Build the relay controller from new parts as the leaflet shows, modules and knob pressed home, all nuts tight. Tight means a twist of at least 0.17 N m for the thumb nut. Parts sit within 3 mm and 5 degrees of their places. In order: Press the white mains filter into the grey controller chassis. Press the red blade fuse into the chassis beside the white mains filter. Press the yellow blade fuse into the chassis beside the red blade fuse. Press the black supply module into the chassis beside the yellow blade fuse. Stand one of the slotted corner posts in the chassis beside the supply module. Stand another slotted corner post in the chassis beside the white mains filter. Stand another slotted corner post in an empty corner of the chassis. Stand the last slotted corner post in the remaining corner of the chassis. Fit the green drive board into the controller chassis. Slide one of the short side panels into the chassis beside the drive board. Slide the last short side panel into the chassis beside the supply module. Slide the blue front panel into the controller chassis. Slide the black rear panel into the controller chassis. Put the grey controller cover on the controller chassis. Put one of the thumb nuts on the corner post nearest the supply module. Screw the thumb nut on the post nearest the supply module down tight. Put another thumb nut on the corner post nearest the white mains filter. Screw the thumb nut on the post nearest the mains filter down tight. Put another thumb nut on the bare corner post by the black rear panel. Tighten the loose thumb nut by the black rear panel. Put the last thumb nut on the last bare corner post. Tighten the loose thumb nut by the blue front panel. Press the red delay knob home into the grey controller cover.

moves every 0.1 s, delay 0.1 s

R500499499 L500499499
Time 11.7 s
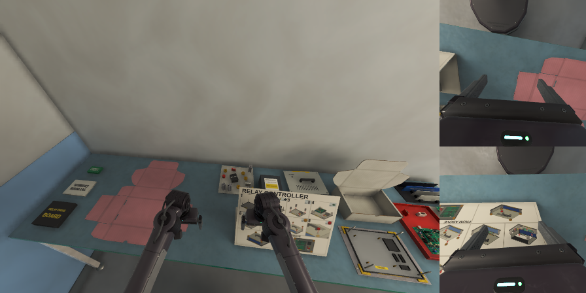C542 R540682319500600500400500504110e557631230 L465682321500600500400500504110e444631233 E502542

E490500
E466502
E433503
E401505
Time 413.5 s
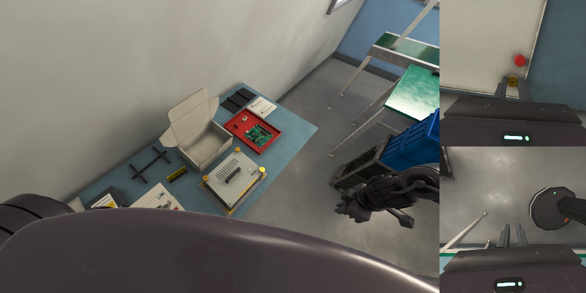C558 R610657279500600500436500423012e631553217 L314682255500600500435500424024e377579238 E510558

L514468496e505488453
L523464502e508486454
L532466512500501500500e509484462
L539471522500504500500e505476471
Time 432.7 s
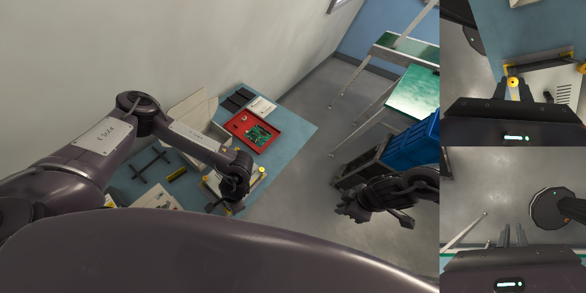C558 R610657278499600500436500423012e630553216 L510669286500600500438500578024e449575318 E510558

L499499499500490500500e500501500
L499499499500519500500
L499499499500543500495e507486504
L499499499500553500500
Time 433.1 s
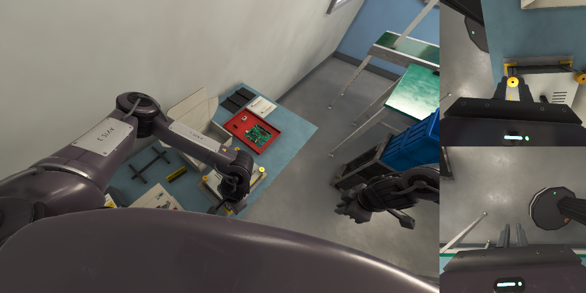C558 R610657278499600500436500423012e630553216 L510669286500600500456500590024e450572318 E510558

L499499499500554500500
L499499499500554500500
L499499499500555500500
L499499499500554500500
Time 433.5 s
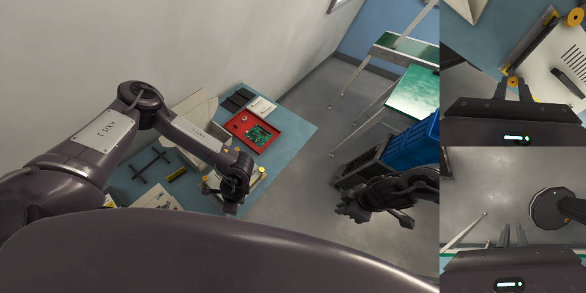C558 R610657278499600500436500423012e630553216 L510669286500600500537500593024e453566319 E510558

L499499499500554500500
L499499499500555500500
L499499500500555500500e513480501
L499499500500554500500
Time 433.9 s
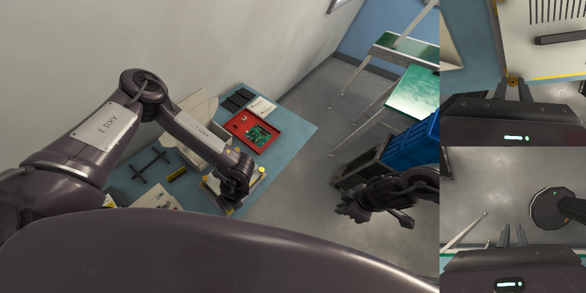C558 R610657278499600500436500423012e630553216 L510669286500600499594500535024e458559320 E510558

L499499500500554500500
L499499500500554500500e516481497
L499499500501554500500
L499499500501555500500
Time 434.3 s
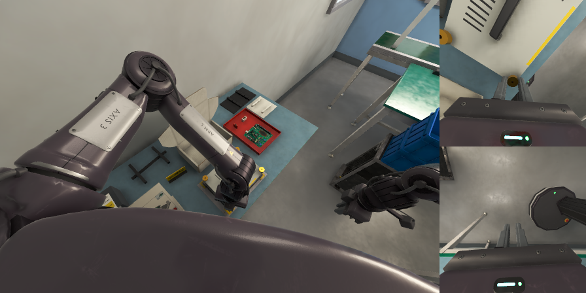C558 R610656278499600500436500423012e630553216 L510669286500600499589500454024e465551319 E510558

L499499500500554500500e508493498
L499499500500554500500e501501500
L499499500500554499500e499503501
L499499500500554499500e499502501
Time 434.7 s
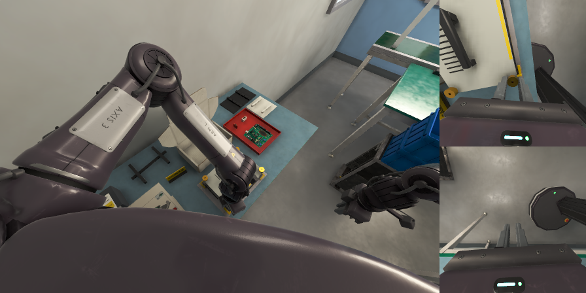C558 R610656278499600500436500423012e630553216 L510669286499600500526500404024e466549319 E510558

L500499499500554500500e503497499
L500499499500555500500e502500500
L500499499500555500500e499503501
L500499499500554499500e500498500
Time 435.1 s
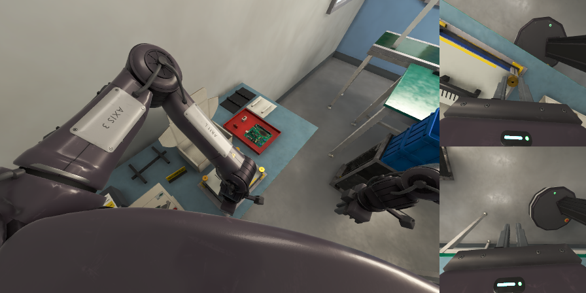C558 R610657278499600500436500423012e630553216 L510670286499600501446500416024e466550319 E510558

L499499499500554499500e499500501
L499499499500555500500
L499499499500554500510
L499499499500554500507
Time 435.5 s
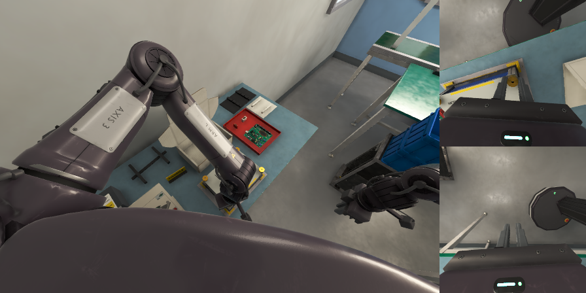C558 R610657278499600500436500423012e630553216 L510669286500600500401500483024e469546317 E510558

L499499499500551500500
L499499499500532500500
hold
hold
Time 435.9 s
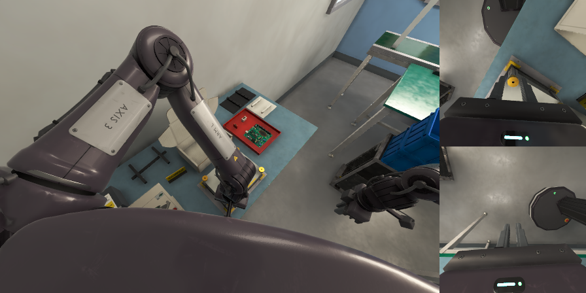C558 R609657278499600500436500423012e630553216 L510669286500600500405500531031e473541316 E510558

hold
hold
hold
L500500499500492500500
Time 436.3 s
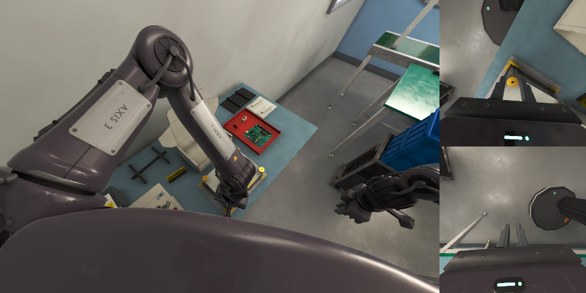C558 R610657278499600500437500423012e630553216 L510669286500600500405500531031e473541315 E510558

L500500499500482500500
L499500499500468500500
L498500499500455500500
L498500500500449500500
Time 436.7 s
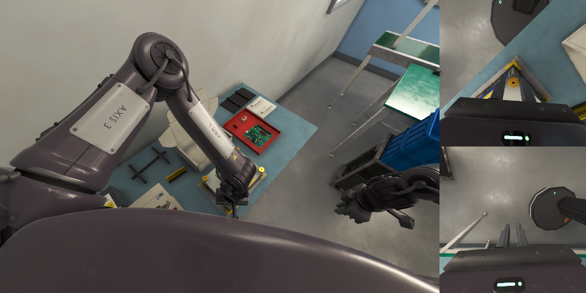C558 R610657278499600500436500423012e630553216 L510669286500600500401500484031e469546318 E510558

L499499500500448500500
L500499499501448500500
L499500499501447500500
L499500499500448500500
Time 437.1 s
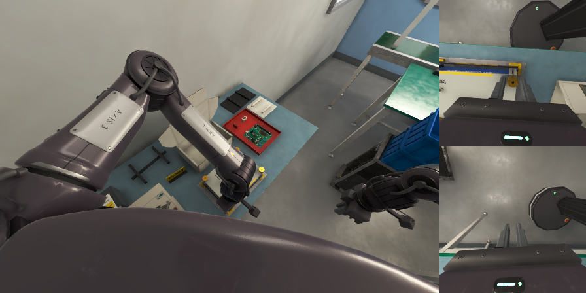C558 R610657278499600500436500423012e630553216 L510669286500600500443500418031e462554320 E510558

L499500499500448500500
L499500499501448500500
L499499499501448500500
L499499500500447500500
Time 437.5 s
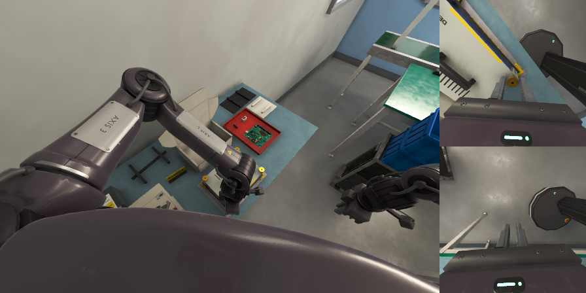C558 R610657278499600500436500423012e630553216 L510669286499600500519500402031e456563320 E510558

L499500500500447499500
L498500499500448500500
L499499499500448500500
L499499499501448500500e494513497
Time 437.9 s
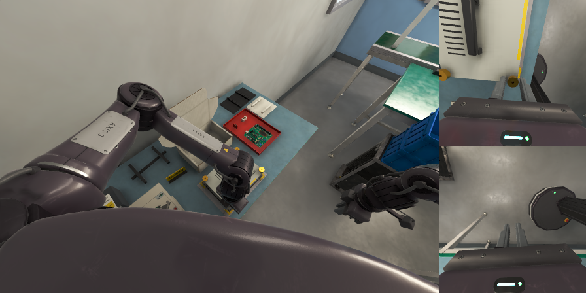C558 R610657278499600500436500423012e630553216 L510669286500600499584500446031e451571319 E510558

L499500499501448500500
L499500499500448500500e499504499
L499500499500448500500e500501500
L499499499500448500500e501500500
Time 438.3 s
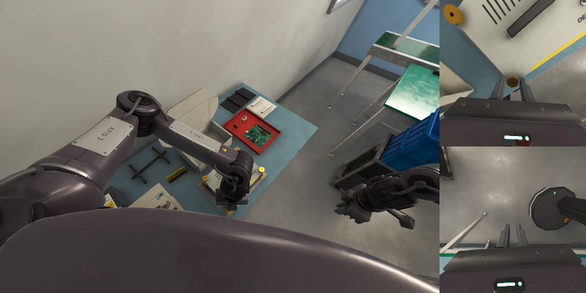C558 R610657278499600500436500423012e630553216 L510669286500600500598500522031e449573318 E510558

L499499499500447500500e500501500
L499499499500447500500e501499500
L499500499500448500500e501500500
L499500499500448500500e502499500
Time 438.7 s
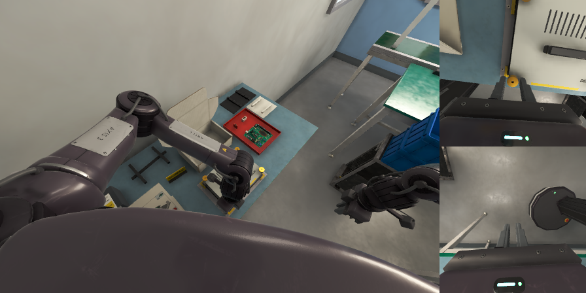C558 R610657278499600500436500423012e630553216 L510669286500600500552500586031e449573318 E510558

L499500499500447500500e501500500
L499499499500448500500e499503499
L499499499500448500490e500501500
L499499500500447500500
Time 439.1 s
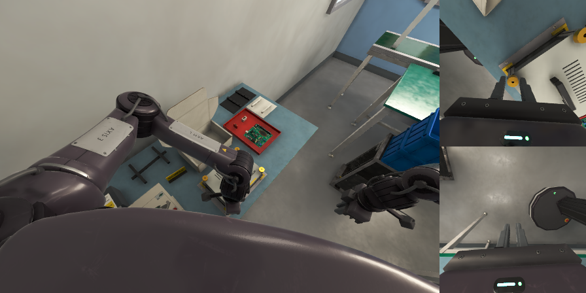C558 R610656278499600500436500423012e630553216 L510669286500600500474500597031e449574318 E510558

L499500500500451500500e496509497
L499500499500468500500
L499500499500490500500
L499500499500519500500
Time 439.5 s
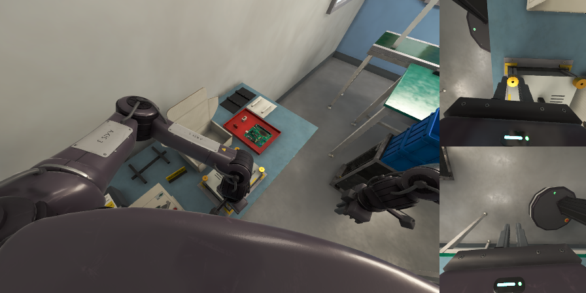C558 R610657278499600500436500423012e630553216 L511669286500600500433500574024e448576317 E510558

L499500499500543500496
L499500499500553500500e508484505
L499500499500554500500
L499500499500554500500
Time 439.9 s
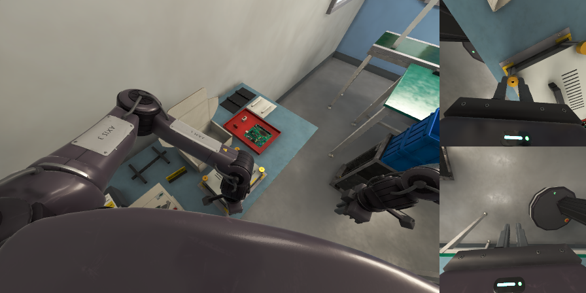C558 R610657278499600500436500423012e630553216 L511669286500600500499500600024e451571319 E510558

L499500499500555500500e511482504
L499500500500555500500
L499500500500554500500
L499500500500554500500e513482501
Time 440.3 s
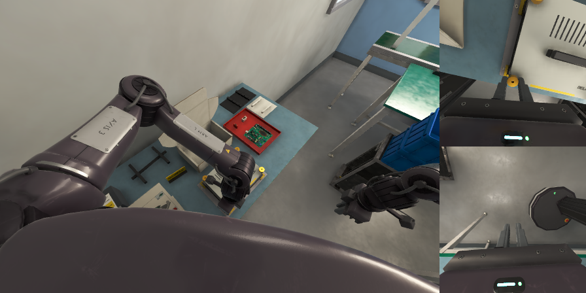C558 R610657278499600500436500423012e630553216 L510669286500600500574501568024e456563320 E510558

L499500500500554499500
L499500500500554499500
L499500500500554500500e515480499
L499499500501555500500
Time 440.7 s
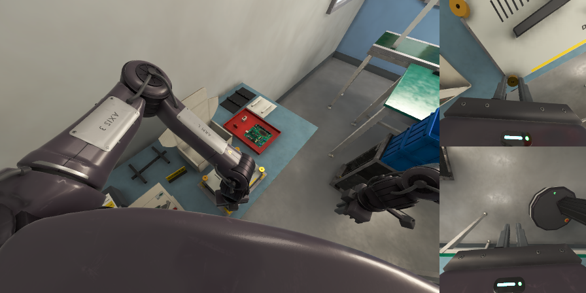C558 R610657279499600500436500423012e630553216 L510669286500600499600500491024e461555320 E510558

L500499500501555500500
Re500501502 L500499500500554500500e510488497
L500499500500554499500e507491498
L500499500500554499500e503498500
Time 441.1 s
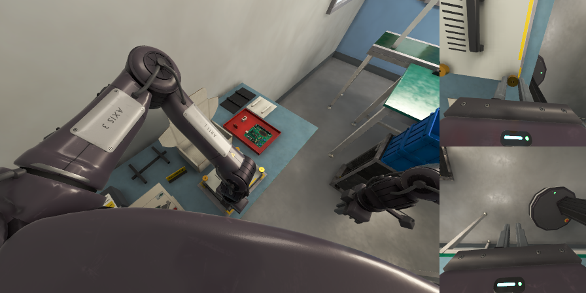C558 R610656278499600500436500423012e630553216 L510669286499600500560500420024e467549319 E510558

L500499500500554499500e498502501
L500499500500554499500e501500500
L500499500500554499500e500501501
L500499499500554500500e501501500
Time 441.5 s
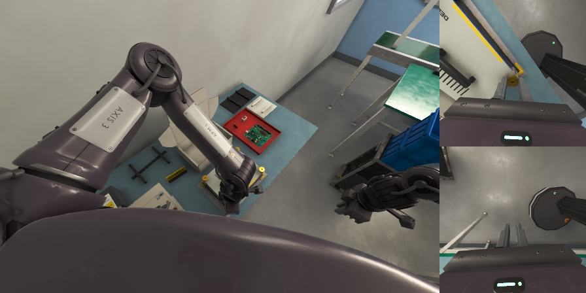C558 R610656278499600500436500423012e630553216 L510669286500600500482500402024e466549319 E510558

L500499499500555500500e501501500
L500499499500555499500e499502501
L500499499500554499500e501499500
L500499499500554500500e501500500
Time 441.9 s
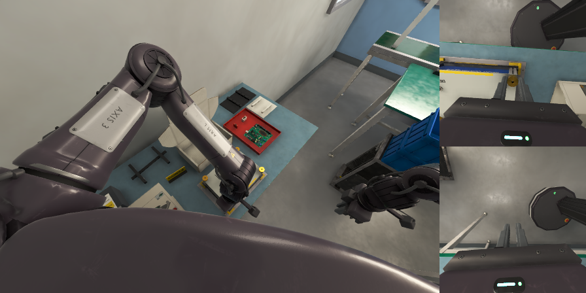C558 R610656278499600500436500423012e630553216 L510669286500600501415500447024e467549318 E510558

L500499499500555500510
L500499499499554500507
L500499498500550500500
L499499499500531500500
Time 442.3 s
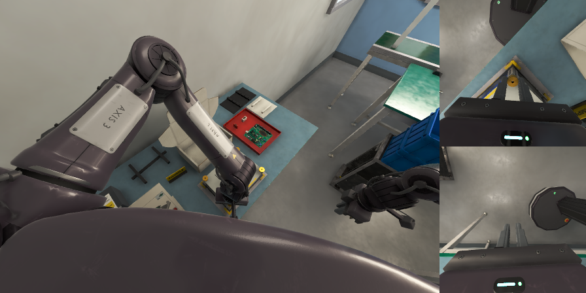C558 R610657278499600500436500423012e630553216 L511669286500600500403500525029e471544317 E510558

L498499499500511500500
hold
hold
hold
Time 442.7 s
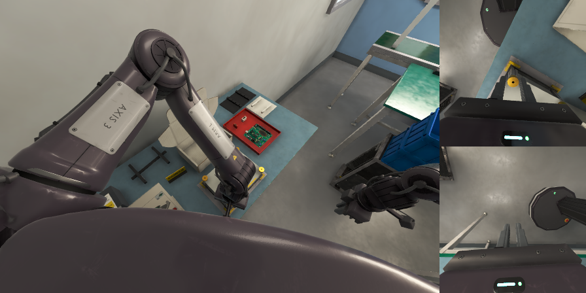C558 R610657278499600500436500423012e630553216 L510669286500600500406500534031e472543316 E510558

hold
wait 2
L499500500500492500500
L499501500500482500500
L499501499500467500500
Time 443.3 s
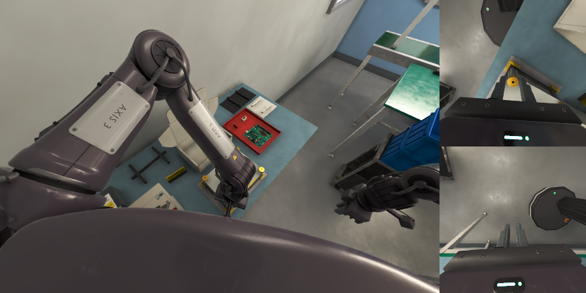C558 R610657278499600500436500423012e630553216 L510669286500600500403500526031e470544317 E510558

L499500499500453500500
L499499499500447500500
L499499499500446500500
L499500499500446500500
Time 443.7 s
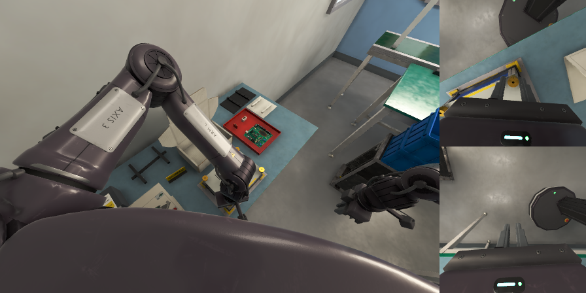C558 R610657278499600500436500423012e630553216 L510669286500600500410500457031e464552319 E510558

L499500500501446500500
L498500500501445500500
L498499499500445500500
L499499499500446500500
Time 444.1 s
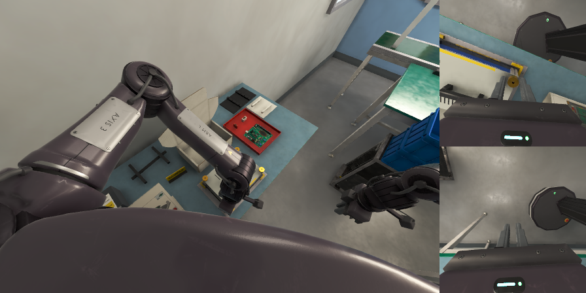C558 R610657278499600500436500423012e630553216 L510669286500600500472500404031e457561320 E510558

L499500499500446500500
L499500499500446500500
L499500499500446500500
L499500500501446500500e493514497
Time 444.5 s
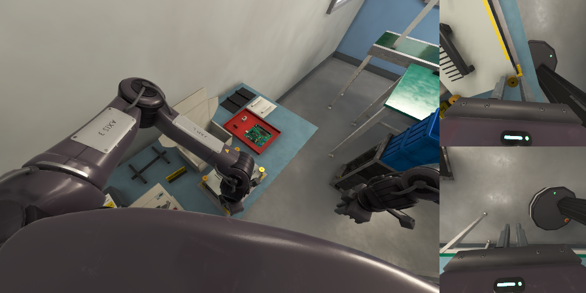C558 R610657278499600500436500423012e630553216 L510669286500600499552500414031e452569319 E510558

L499499499501446500500
L499499499500445500500
L499500499500445500500e499505499
L499500499500446500500e501501500
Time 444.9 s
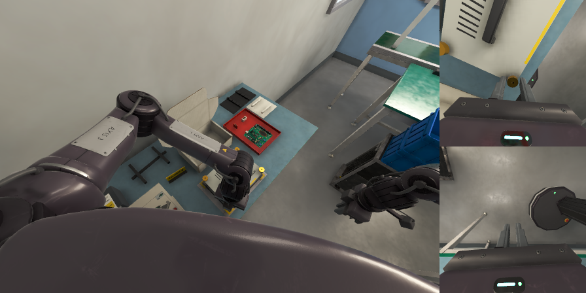C558 R610657278499600500436499423012e630553216 L510669286500600500598500481031e449574318 E510558

L499499499500446500500e501497501
L499499499500446500500e500500500
L499500499500446500500e502499500
L499500499500445500500e500502499
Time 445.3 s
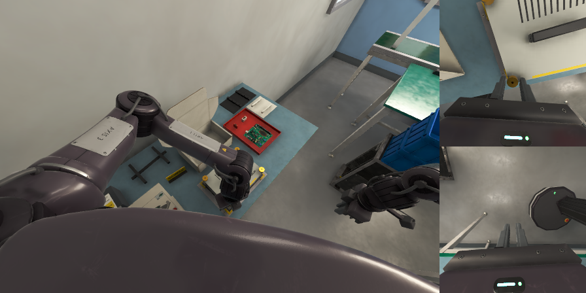C558 R610656278499600500436500423012e630553216 L510669286500600500580500560031e449574318 E510558

L499499500500445500500e502499500
L499500499500446500500e501501500
L499499499500446500486e502499500
L499499499500446500500e500501499
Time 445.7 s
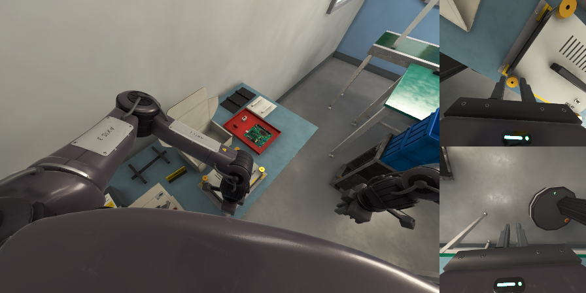C558 R610656278499600500436500423012e630553216 L511669286500600500510500600031e449574318 E510558

L499500499500449500500e502498500
L498500499500467500500e503496501
L499499500500489500500
L499499499500517500500
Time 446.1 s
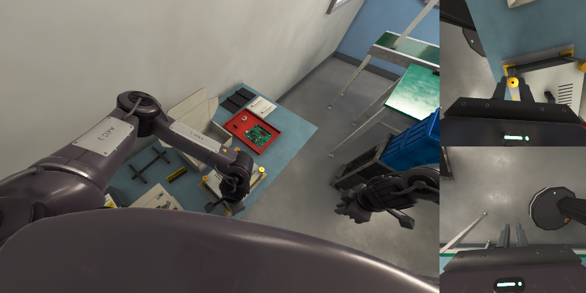C558 R610657278499600500436499423012e630553216 L510669286500600500452500588024e450573318 E510558

L499499499500540500500
L499499499500549500500e509484504
L499499500500551500490e507487503
L499499500500551500500
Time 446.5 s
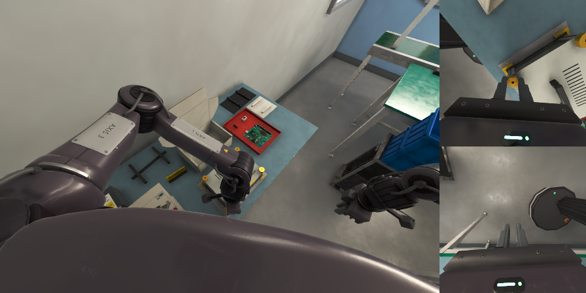C558 R610657278499600500436500423012e630553216 L510669286500600500508500600023e453568319 E510558

L499499500500550500500
L499499500500550500500
L499499500500551500500e511482502
L499499500500551500500
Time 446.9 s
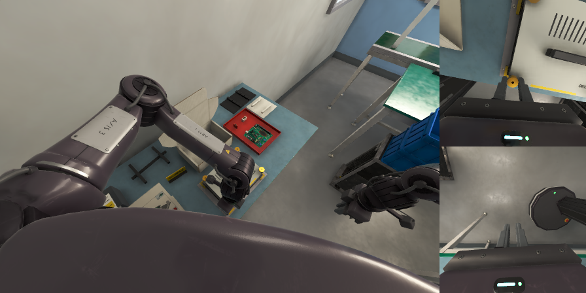C558 R610657278499600500436500423012e630553216 L510669286500600500575500566023e457562320 E510558

L499499500500550500500
L499499500500550500500e514481499
L499499500500551500500
L499499500500551500500
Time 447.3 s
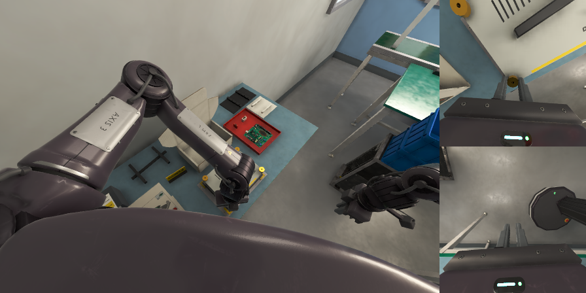C558 R610656278499600500436500423012e630553216 L510669286500600500600500494023e462554320 E510558

L499499500500550500500
L499499500500550500500e511489498
L500499500500551500500e503496499
L500499500500551500500e500502501
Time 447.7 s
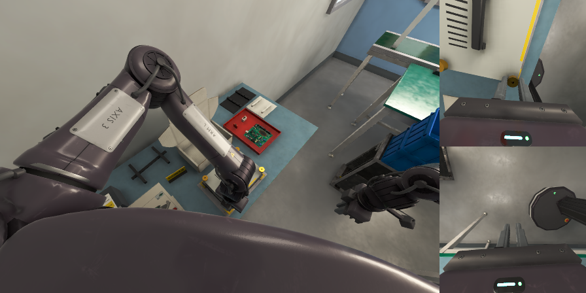C558 R610657278499600500436500423012e630553216 L510670286500600500567500426023e466550319 E510558

L500499500500550499500e501499500
L500499500500550499500e500500501
L500499500500551499500e500500501
L499499500500551499500e499500501
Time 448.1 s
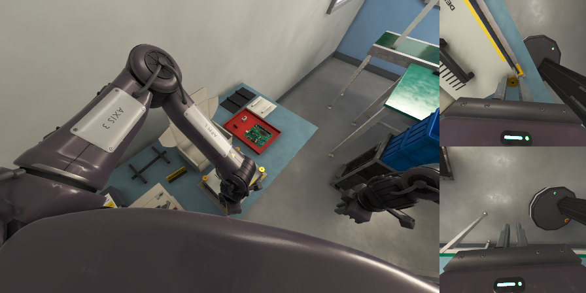C558 R610657278499600500436500423012e630553216 L510669286500600500497500400023e466550319 E510558

L499499500500551500500e500501501
L499499500500552500500e503499500
L499499500500552500500e502499500
Re500501502 L499499500501553500500e502498499
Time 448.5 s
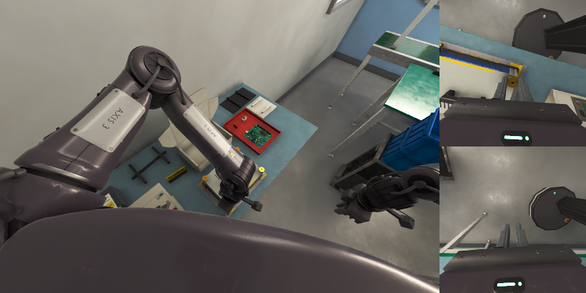C558 R610657279499600500436500423012e630553216 L510670286500600500429500429024e466550319 E510558

L499499500500551500500e501500500
L500499499500541500500
L500499499500531499500
L499499499500522499500
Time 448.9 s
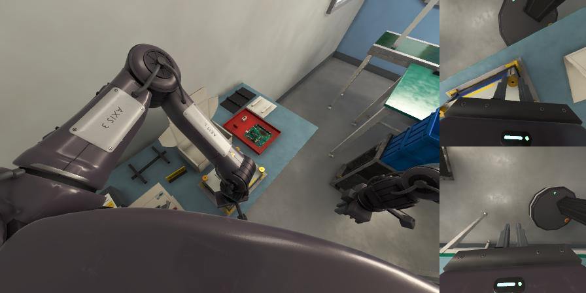C558 R610656278499600500436500423012e630553216 L510669286500600500401500488024e467548318 E510558

L499499499500513500500
L499499499500506500500
hold
hold
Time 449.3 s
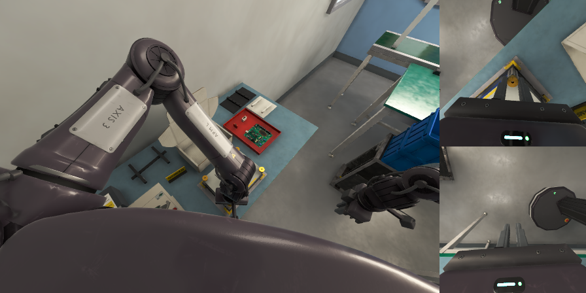C558 R610656278499600500436500423012e630553216 L510669286500600500400500505023e468547318 E510558

hold
hold
L499499499500507500500
L499499499500513500500
L499499499500512500500
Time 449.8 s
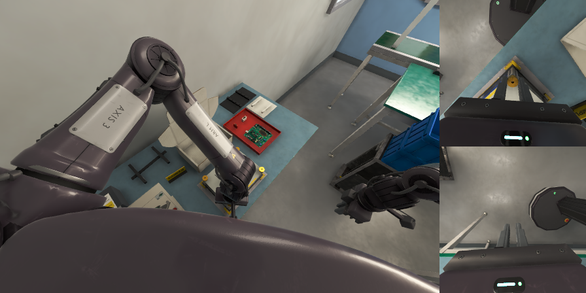C558 R610656278499600500436500423012e630553216 L510669286500600500401500513023e469546317 E510558

L499499499500509500500
hold
hold
hold
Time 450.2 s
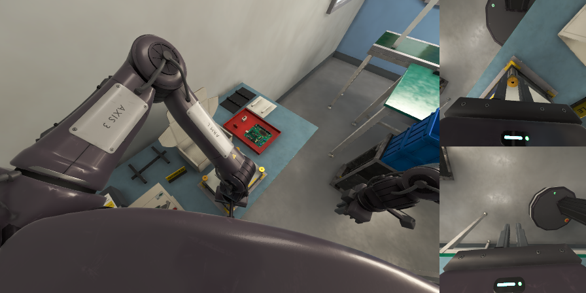C558 R610656278499600500436500423012e630553216 L510669286500600500402500519023e470545317 E510558

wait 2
L499499499500509500500
L499499499500515500500
L499499499500514500500
L499499499500510500500
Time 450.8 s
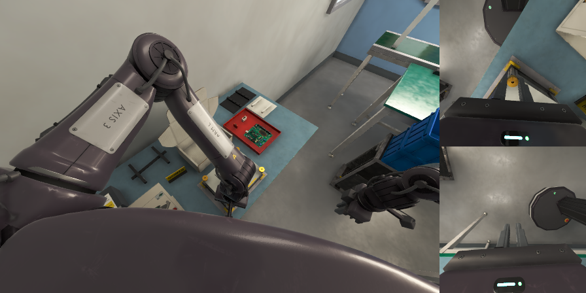C558 R610656278499600500436500423012e630553216 L510669286500600500405500531024e471544317 E510558

hold
hold
hold
hold
hold
